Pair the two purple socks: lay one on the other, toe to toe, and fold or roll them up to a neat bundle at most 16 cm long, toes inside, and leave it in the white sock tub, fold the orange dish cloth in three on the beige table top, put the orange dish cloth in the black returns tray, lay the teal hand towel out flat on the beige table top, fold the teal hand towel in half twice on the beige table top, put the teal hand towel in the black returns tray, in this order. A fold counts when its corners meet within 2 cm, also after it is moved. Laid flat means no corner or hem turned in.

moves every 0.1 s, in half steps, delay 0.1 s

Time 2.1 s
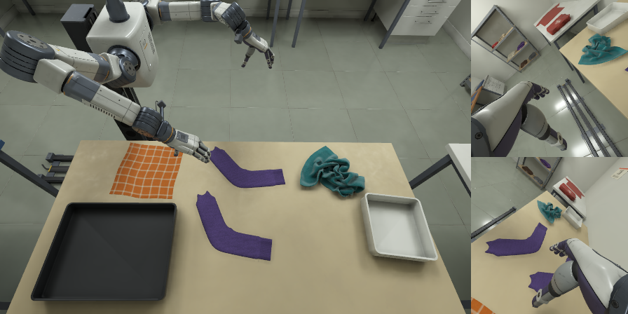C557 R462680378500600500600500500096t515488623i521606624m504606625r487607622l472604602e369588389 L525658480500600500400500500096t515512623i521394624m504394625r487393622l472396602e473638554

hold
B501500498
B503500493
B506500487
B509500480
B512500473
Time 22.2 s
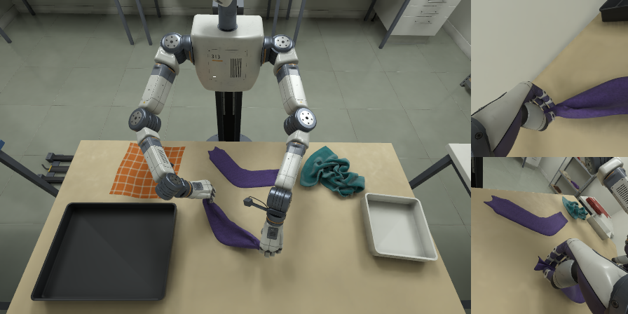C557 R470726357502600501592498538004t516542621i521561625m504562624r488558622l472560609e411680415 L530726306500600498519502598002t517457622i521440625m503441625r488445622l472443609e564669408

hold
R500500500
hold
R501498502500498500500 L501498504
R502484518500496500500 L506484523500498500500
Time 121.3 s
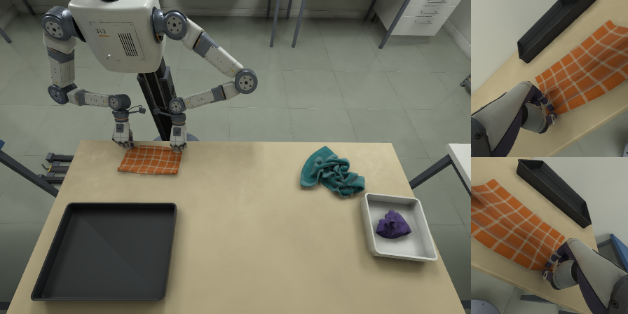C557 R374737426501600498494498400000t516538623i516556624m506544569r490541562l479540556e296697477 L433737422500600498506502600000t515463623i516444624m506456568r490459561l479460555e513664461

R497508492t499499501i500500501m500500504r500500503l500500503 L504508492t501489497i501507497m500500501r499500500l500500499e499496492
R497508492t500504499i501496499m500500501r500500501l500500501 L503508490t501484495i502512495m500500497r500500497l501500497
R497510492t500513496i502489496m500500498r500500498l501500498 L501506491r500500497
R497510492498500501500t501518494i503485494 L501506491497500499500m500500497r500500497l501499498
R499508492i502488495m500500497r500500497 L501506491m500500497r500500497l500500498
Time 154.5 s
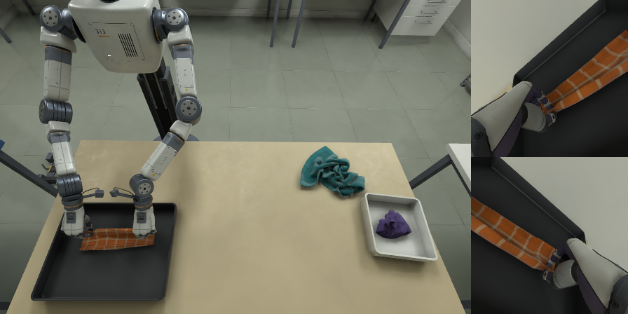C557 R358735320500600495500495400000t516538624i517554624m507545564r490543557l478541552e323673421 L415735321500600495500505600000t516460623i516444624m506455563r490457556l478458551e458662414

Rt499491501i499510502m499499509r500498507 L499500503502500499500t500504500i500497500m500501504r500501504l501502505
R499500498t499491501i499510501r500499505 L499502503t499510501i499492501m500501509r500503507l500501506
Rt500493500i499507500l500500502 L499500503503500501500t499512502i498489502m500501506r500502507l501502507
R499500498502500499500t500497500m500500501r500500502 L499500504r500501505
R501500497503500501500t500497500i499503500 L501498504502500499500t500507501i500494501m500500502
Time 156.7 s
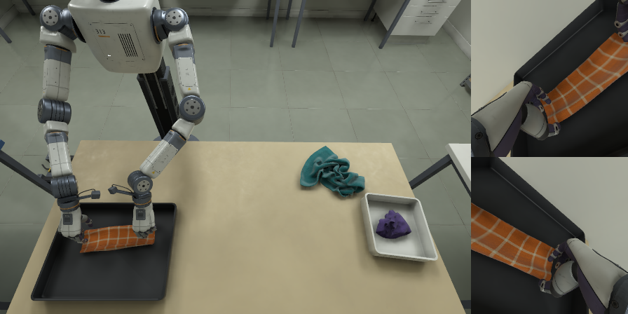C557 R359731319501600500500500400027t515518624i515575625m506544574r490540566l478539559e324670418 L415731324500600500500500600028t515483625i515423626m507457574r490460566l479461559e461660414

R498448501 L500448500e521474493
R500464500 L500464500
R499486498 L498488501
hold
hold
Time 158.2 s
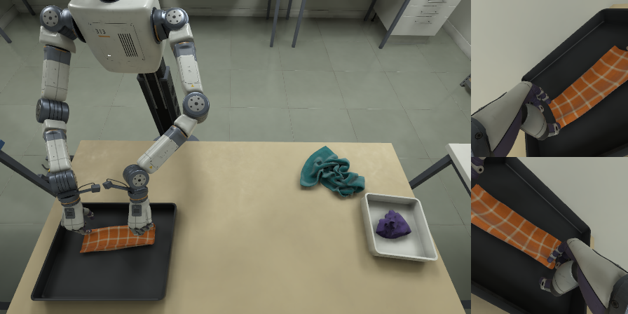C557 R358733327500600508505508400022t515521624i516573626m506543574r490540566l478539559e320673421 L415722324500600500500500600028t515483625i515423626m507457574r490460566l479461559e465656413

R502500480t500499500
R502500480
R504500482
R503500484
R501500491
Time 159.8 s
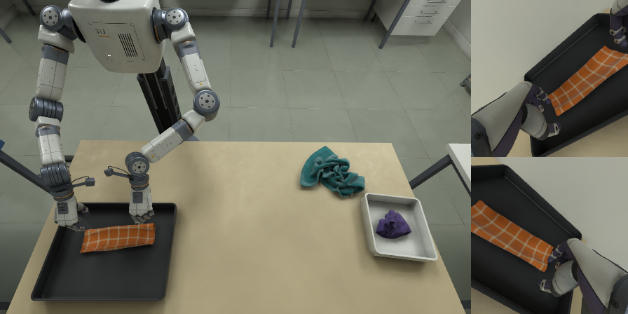C557 R359719330500600508505508400024t515519624i515574626m506543575r490540566l478539559e314671421 L415716336500600500500500600028t515483625i515423626m507457574r490460566l479461559e476656417

R502466571 L499476553e534490512
R502480542 L500486530
hold
hold
R499502498
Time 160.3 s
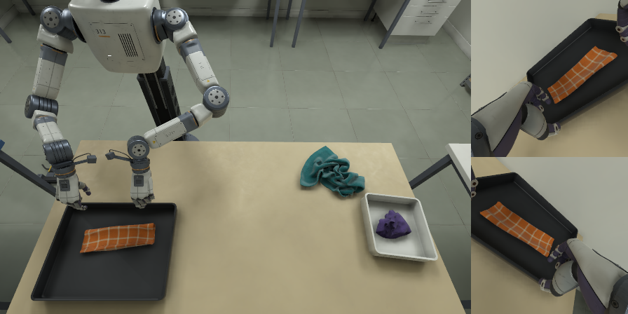C557 R359712344500600508505508400024t515519624i515574626m506543575r490540566l478539559e305675428 L415711346500600500500500600028t515483625i515423626m507457574r490460566l479461559e483655420

hold
hold
B500502500
B500506500
B500512500
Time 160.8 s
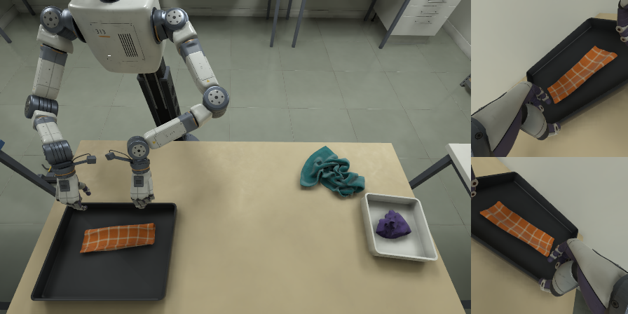C557 R359712344500600508505508400024t515519624i515574626m506543575r490540566l478539559e305675427 L415711346500600500500500600028t515483625i515423626m507457574r490460566l479461559e483655419

B500518500
B500524500
B500530500
B500536500
B500541500
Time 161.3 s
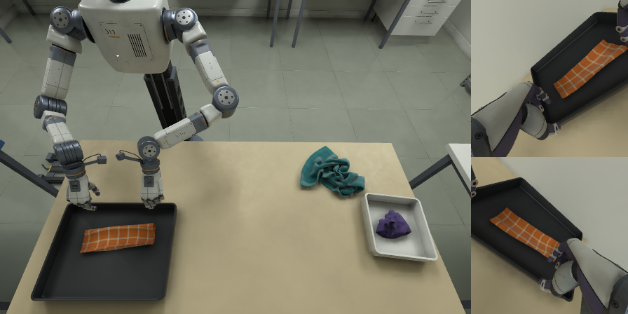C557 R370712344500600508505508400024t515519624i515574626m506543575r490540566l478539559e316675427 L425711346500600500500500600028t515483625i515423626m507457574r490460566l479461559e494655419

B500546500
B500550500
B500554500
B499558500
B499562499
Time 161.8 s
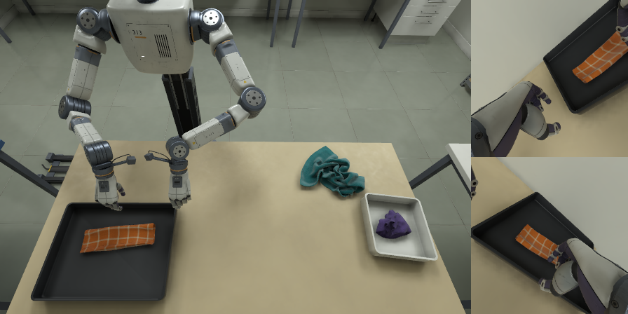C557 R396712344500600508505508400024t515519624i515574626m506543575r490540566l478539559e342675427 L452711346500600500500500600028t515483625i515423626m507457574r490460566l479461559e520655419

B500564499
B500568500
B500569500
B500572500
B499572500
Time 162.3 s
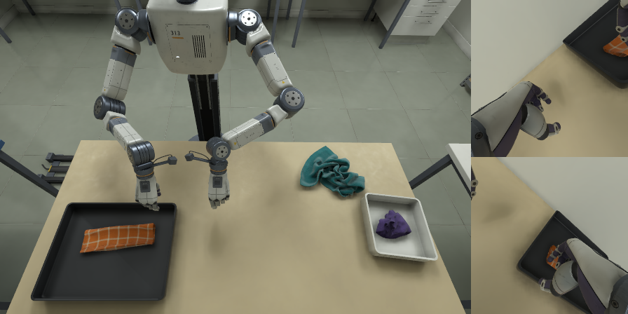C557 R432712344500600508505508400024t515519624i515574626m506543575r490540566l478539559e378675428 L487711346500600500500500600028t515483625i515423626m507457574r490460566l479461559e556655419

B499573500
B500572500
B500571500
B500572500
B499569500
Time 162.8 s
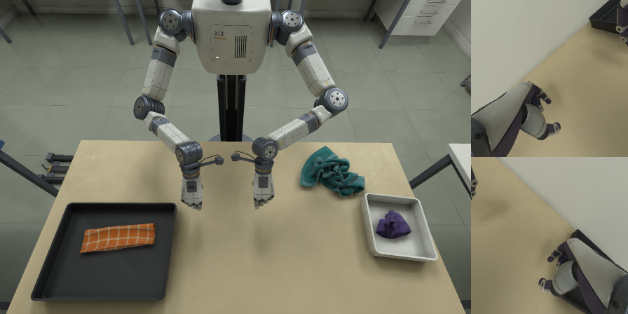C557 R472712344500600508505508400024t515519624i515574626m506543575r490540566l478539559e418675428 L527711347500600500500500600028t515483625i515423626m507457574r490460566l479461559e596655420

B499567500
B500565500
B500563499
B500558499
B500554500
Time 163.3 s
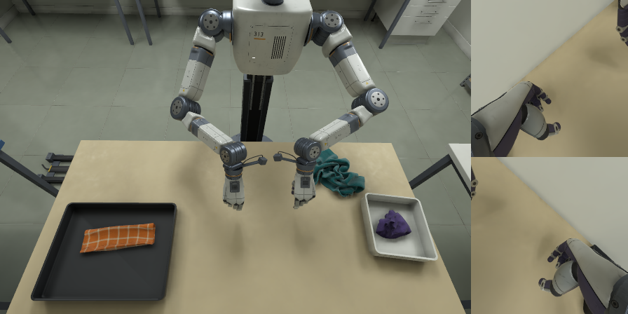C557 R508712345500600508505508400024t515519624i515574626m506543575r490540566l478539559e454675428 L564711347500600500500500600028t515483625i515423626m507457574r490460566l479461559e632655420

B499550500
B499545500
B500541500
B500534500
B500529500
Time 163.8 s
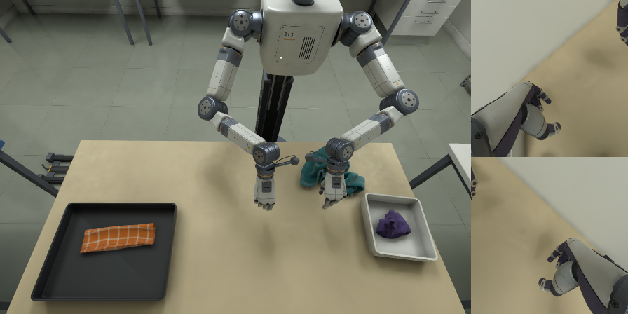C557 R535712345500600508505508400024t515519624i515574626m506543575r490540566l478539559e481675428 L591711347500600500500500600028t515483625i515423626m507457574r490460566l479461559e659655420

B500523500
B500518500
B500512500
B500506500
hold
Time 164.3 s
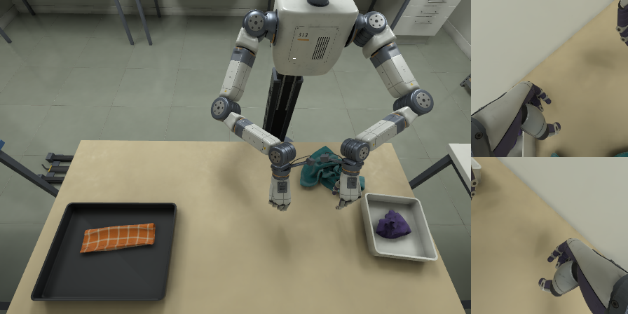C557 R547712345500600508505508400024t515519624i515574626m506543575r490540566l478539559e493675428 L603711347500600500500500600028t515483625i515423626m507457574r490460566l479461559e671655420

hold
hold
hold
hold
R515504514498486501500 L506504530500494500500i500501500
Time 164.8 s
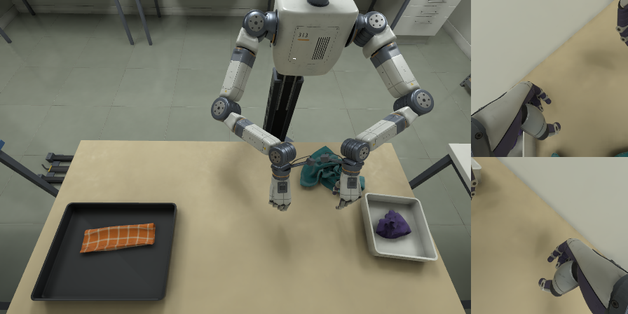C557 R547712345500600508505508400024t515519624i515574626m506543575r490540566l478539559e493675428 L602711347500600500500500600028t515483625i515423626m507457574r490460566l479461559e671655420

R526506527497470499500t500501500i500499500 L510506560498488501500t501499500
R533508535497462499500 L512508576498486501500
R533506535496462499500t500502500i500498500 L514508578498484501500t500498500i500502500
R533508533496464499500t500501500i500499500 L514508576500484500500t500499500e525510523
R532508531497464499500 L513510574500486500500t500498500i500502500
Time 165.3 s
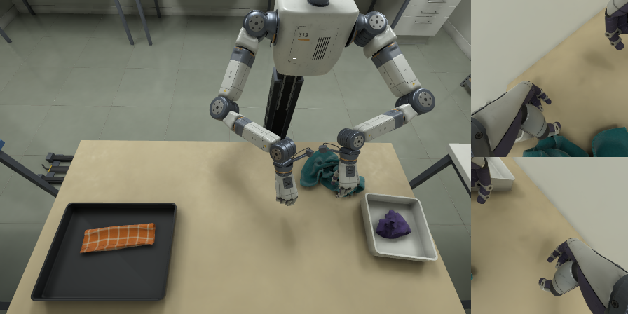C557 R553713351498600506529506404023t515520624i515573626m506543575r490540566l478539559e490676431 L605713361500600498490502600027t515482625i515424626m507457574r490460566l479461559e677659425

R532510531497464499500 L512510572499486498500t500499500
R533510533497464497500t500501500i500499500 L512510576499486498500i500502500
R533508533497464497500 L512508576500484500500t500499500i500501500
R532508531497464497500i500498500 L513508574500484500500t500498500i500502500e514512523
R533508533499462496500i500499500 L513510574500484500500i500501500
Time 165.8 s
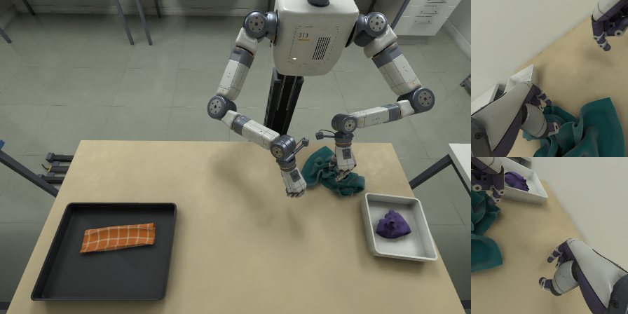C557 R563716360498600501561502421021t515521624i515572626m506543575r490540566l478539559e488678433 L609715383500600497475503597024t515480625i515427626m507457574r490460566l479461559e683663433

R533508533499462496500t500501500i500498500 L513510574499486498500i500502500
R532508531497464497500i500499500 L514510576499486498500i500501500
R532506531497464499500t500502500i500498500 L514508576499486498500t500498500i500502500
R535506532499462496500t500501500i500499500 L514508576500486500500t500499500i499500500e505518521
R535508532499464496500 L513508574500486500500t500498500i500502500e500516519
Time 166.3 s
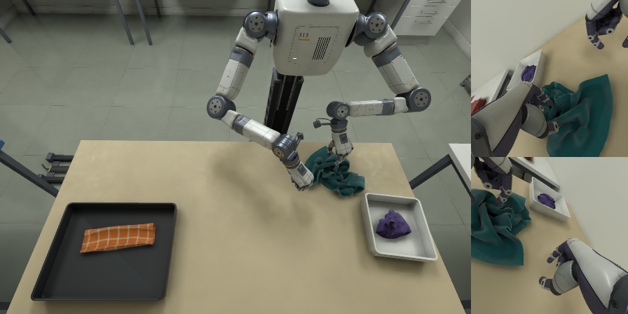C557 R571718368500600499582499443020t515522625i515571626m506543575r490540566l478539559e488677433 L612717401501600496464504593021t515479625i515429626m507457574r490460566l479461559e685668439

R532510531499464496500 L513510574500484500500i500501500
R530506530499464496500t500501500 L512508570499486498500t500498499i500503499
R524506526501470497500 L510508560501488497500t500499500i500501500
R519506519501478497500 L508506546502490499500
R516504516499482498500 L501504538501492502500i500499500e493494486
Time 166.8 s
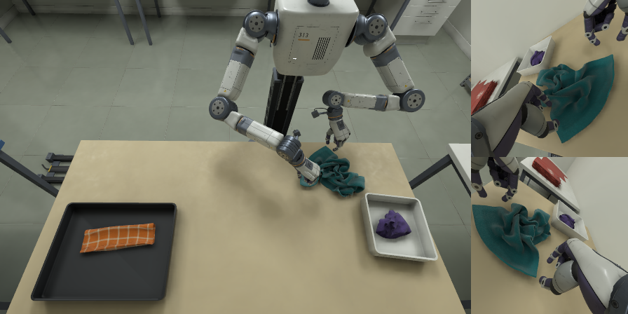C557 R579719376503600499596496472018t515523625i515570626m506543575r490540566l478539559e490677432 L616719419502600496452505588018t516476624i515431625m507457574r490460566l479461559e686673446

R516504516499484498500 L501504534500494500500e488454434
R509502507499490498500 L505502520499496498500e488452436
R503502501 Le495476472
hold
hold
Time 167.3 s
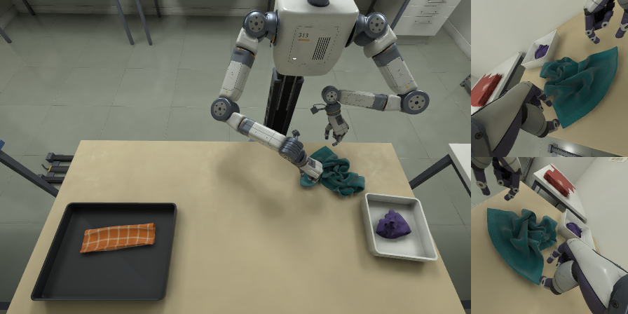C557 R582720378505600499598495483018t516524625i515570626m506543575r490540566l478539559e492678431 L617720426502600495448505585018t516476625i515430625m507457574r490460566l479461559e684667437

hold
hold
R497502499
R496502499501500502500 L497500499
hold
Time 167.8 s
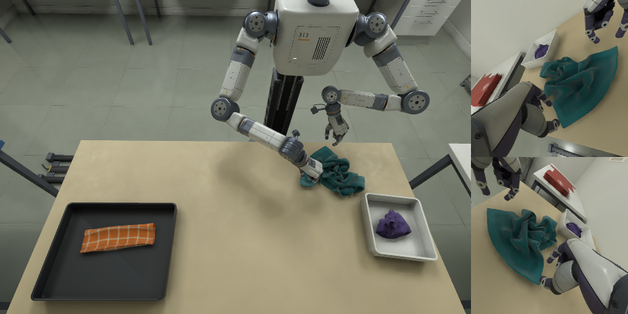C557 R582720378505600499598495483018t516524625i515570626m506543575r490540566l478539559e492678431 L617720426502600496448505585018t516476625i515430625m507457574r490460566l479461559e684667437

hold
hold
R499524498 L500526500e497502499
R499548498 L500550500500498500500e494510502
R499562498 L498560501
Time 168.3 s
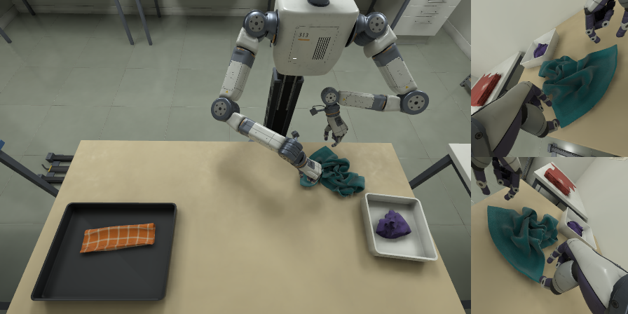C557 R581724378504600499598496483018t516524625i515570626m506543575r490540566l478539559e492678431 L616724426502600496448505585018t516476625i515430625m507457574r490460566l479461559e683667437

R499560496 L498560501500498500500
R499552498 L500552500
R498544501 L500542500
R500526500 L500524500
Rt500501500i500498500 L500512500t500499500
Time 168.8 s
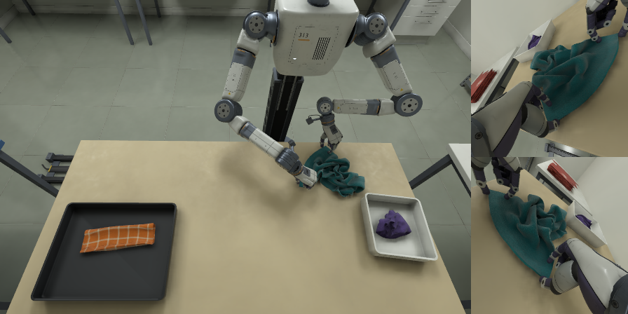C557 R581737378505600499598495483018t516524625i515570626m506543575r490540566l478539559e495682434 L616737425503600496447505585018t515476625i515430625m507457574r490460566l479461559e681672440

R502508499t500508498i501492498m500500499r500500499 Lt500493499i500506499r500500499
R504508499t501514497i502486497m500500497r500500497l500500497 L505508496t501487497i501513497m500500497r500500497l500500498
R506508498501500497500t501518495i502483495l501500497 L506508494t501482495i502517495l501500497
Rm500500497r500500497 L506506494t501485496m500500497r500500497
R504504501t500508498i500492498m500500497r500500497l501501498 L502502495499500498500m500500497r500500497l501499497
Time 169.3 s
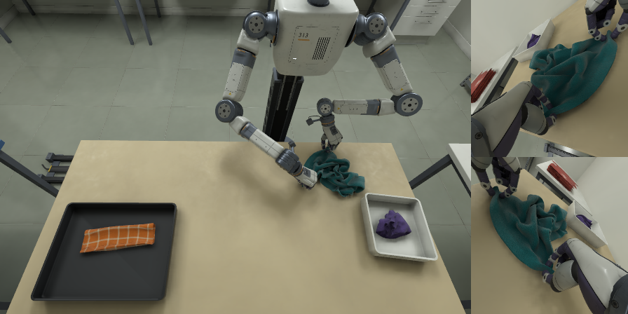C557 R582738377506600499598494483000t516537621i517556622m506543572r490540564l479540557e496683434 L617738425502600496447505585000t516463621i516443622m507457571r490460563l479461557e682672440

R504502501m500500497r500500497l501501498 L503502497i501506499m500500497r500500497
R504502501500500500500t501508498m500500497r500500497l500500498 L504502494497500499500t500493498m500500497r500500497l500500498e498494494
R504504499t501510498i501492498m500500497r500500497l500500498 Lt500492498i501507499m500500497r500499497l500500498
R506504498499500498500t501510497m500500497l500500498 L504504494t500490497i501508498m500500497l500499498
R506504498t501511497i502491497m500500497r500501497l500501498 L504504494t501490497m500500497r500499498l500499498
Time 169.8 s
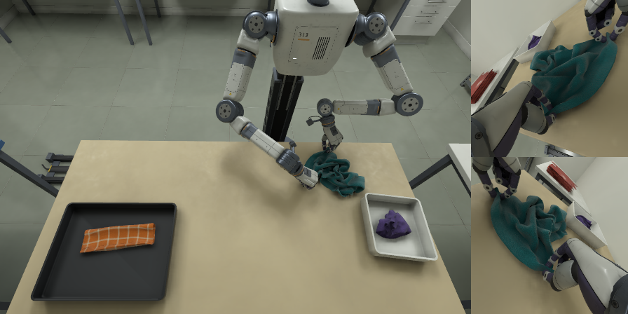C557 R583737377506600499598494483000t516538622i516555623m506544567r490540559l479540553e497683434 L617737424503600494447507585000t516462622i517444623m507456566r490460559l479461553e682671439

R506506500t501512496i502490496m500500497l500501498 L504504492t501489496i502509497r500499498
Rm500501498 L506506492499500498500m500499498l500499499
Ri501489496m500501498r499501499l500501499 Li501509497r499499499l500499499
R502502499m500501499 L503502497t501488496r499499499
R502484499r500502499 L503484497r499499499l500499499
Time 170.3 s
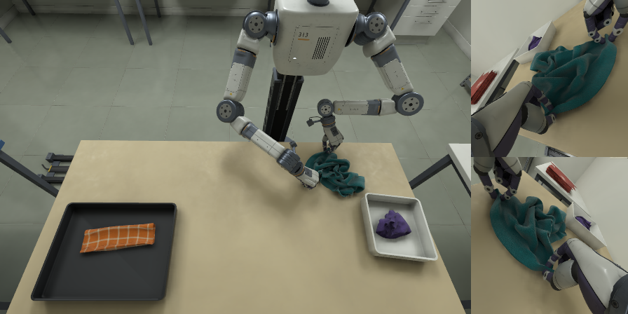C557 R584737377507600498598493483000t516538623i516555623m506545563r490541557l478542551e497683434 L617737423504600494447507585000t516463622i517445623m507455563r490458556l478459551e682671439

R502462499 L504462499r500499499
R499448498 L502446499t501488496i502510497
R498448501t501512496 L501448502e503484490
R498466501 L498468501e500488489
R500488500i502489496 L499490498t501487496i501510496
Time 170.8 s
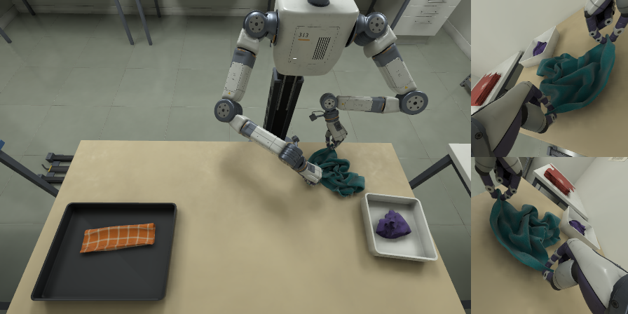C557 R584727377507600498598493483000t516538623i516555624m506545563r490543556l478542551e495681433 L618727423504600494447507585000t516462623i517445624m507455563r490457556l478458551e684668438

Lt501486496
Rt501513496 L500500500
Lt501486495i502511496
Ri502488495 Li502512496
Rt501513495
